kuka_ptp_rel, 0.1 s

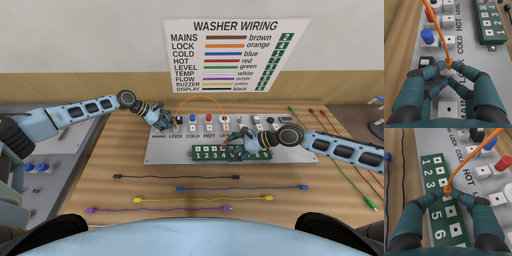R joints 76 82 -103 127 103 -33 41, 384 -162 65, 19 66 -72, 97 -24 4, 7, tips 19 -12 130, 19 11 130, -19 47 131, -19 -53 132. L joints 79 50 -99 91 124 -47 21, 504 101 67, 3 -69 -72, -100 -1 -3, 7, tips 19 13 130, 19 -11 131, -19 -4 130, -19 5 130. Torso joints 671. Base. Camera 126 -1 561, 58 0 -81, -1 -100 0

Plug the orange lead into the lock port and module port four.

R: PTP_REL {A1 -0.37, A2 -0.30, A3 -0.16, A4 -0.35, A5 -0.09, A6 0.42, A7 -0.25}
R: GRIP(0.0)
L: PTP_REL {A1 -0.39, A2 -0.27, A3 -0.07, A4 -0.46, A5 0.11, A6 0.22, A7 -0.46}
L: GRIP(0.0)
